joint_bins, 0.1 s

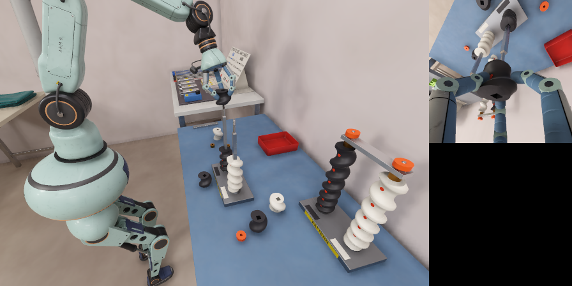R joints 15 10 100 -23 54 -2, 449 -213 375, 7 -38 -92, 100 0 8, 36, tips 0 -27 145, 23 13 146, -22 12 146. Torso joints 269. Base. Camera 78 -774 619, 41 72 -56, 84 -53 -7

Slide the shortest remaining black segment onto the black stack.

128 130 130 127 125 130 39 128 128 128 128 128 128 128 128 128 128 128 128 128
